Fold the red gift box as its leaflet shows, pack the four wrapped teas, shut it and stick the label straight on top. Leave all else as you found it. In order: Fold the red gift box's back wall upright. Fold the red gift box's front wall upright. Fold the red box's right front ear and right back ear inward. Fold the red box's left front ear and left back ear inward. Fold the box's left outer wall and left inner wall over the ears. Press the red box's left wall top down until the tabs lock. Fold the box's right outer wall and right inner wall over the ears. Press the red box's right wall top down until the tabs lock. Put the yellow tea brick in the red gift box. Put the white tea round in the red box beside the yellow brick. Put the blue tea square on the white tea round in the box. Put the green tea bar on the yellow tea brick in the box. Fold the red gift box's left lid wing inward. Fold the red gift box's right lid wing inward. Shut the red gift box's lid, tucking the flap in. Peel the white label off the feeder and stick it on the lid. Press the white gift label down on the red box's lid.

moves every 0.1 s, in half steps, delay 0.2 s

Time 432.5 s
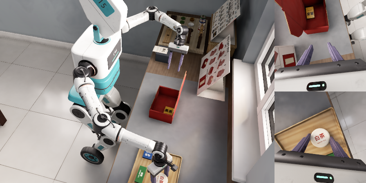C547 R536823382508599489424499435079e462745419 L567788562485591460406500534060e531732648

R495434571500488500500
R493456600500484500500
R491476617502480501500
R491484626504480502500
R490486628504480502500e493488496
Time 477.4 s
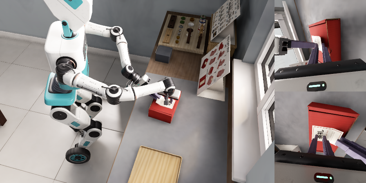C547 R557805505514593535407500538020e474743463 L540802509575557468447582523014e470744600

R500508500 L482480509
L478474511
L476472519501498503500
L491472565510496523500
R496504503 L510472607520496544536
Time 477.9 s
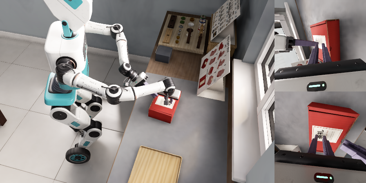C547 R557805505514593535407500538020e475743463 L536797511575558468447582523014e471741603

R475484510 L543470612516498542500
R451466520 L573472598511500531500
R442480522 L588474591510500523500
R443510523 L589476584510500521500
R463526515 L577480569509500518500
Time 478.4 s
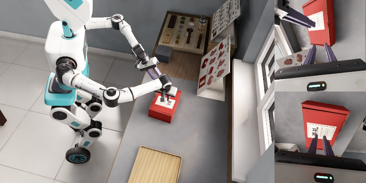C547 R548801508515593534407501538020e470742455 L549788539553582479424557531050e472730616

R484526505 L558486553507500513500
R496516500 L532492530503500506500
R498502499 L511498513
R498476495
R496446482500500500529
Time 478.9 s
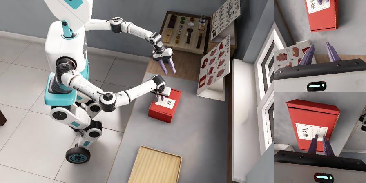C547 R543805510515593535407500538020e468744451 L561785551543588482418547533050e471731607

R490434450
R480444413 L500498500
R477454391e458478451
R475460391e458480456
R480466408e468486470
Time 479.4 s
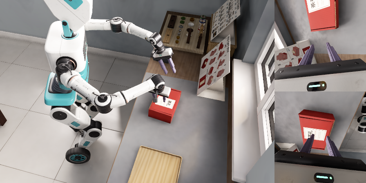C547 R540792496515593535407501538049e463739445 L561785551544588482418547533050e471731607

R484476431e477490479
R492486462
R497496487
hold
hold
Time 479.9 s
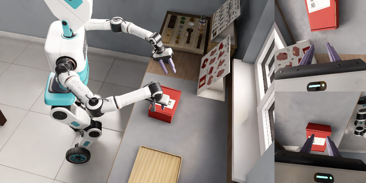C547 R536785477515592535407500538049e454736437 L561785551544588482418547533050e471730607

hold
hold
hold
hold
hold
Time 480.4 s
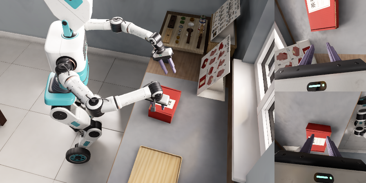C547 R536785477514593535407500538049e454736437 L561785551544588482418547533050e471730607

hold
hold
hold
hold
hold
